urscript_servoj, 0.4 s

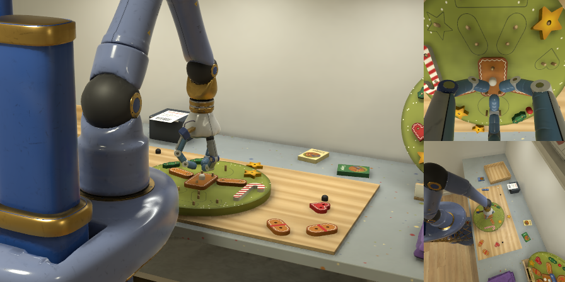R joints -5 31 -6 122 6 27 -66, 443 -1 65, 0 0 -100, 50 86 0, 19, tips 0 -18 132, 16 9 132, -15 8 132. Torso joints 540. Base. Camera -1008 -715 650, 86 41 -30, 43 -90 2
servoj([-0.0812, 0.5477, -0.0977, 2.1312, 0.1130, 0.4683, -1.1484])
rq_move(221)
set_thumb([0.000, -0.018, 0.132])
set_index([0.016, 0.009, 0.132])
set_middle([-0.015, 0.008, 0.132])
set_torso([0.540])
set_base([0.000, 0.000, 0.0000])

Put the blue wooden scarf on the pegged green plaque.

servoj([-0.2148, 0.5506, -0.1239, 2.1080, 0.1400, 0.4922, -0.9647])
rq_move(178)
set_thumb([0.000, -0.030, 0.132])
set_index([0.026, 0.015, 0.132])
set_middle([-0.026, 0.015, 0.132])
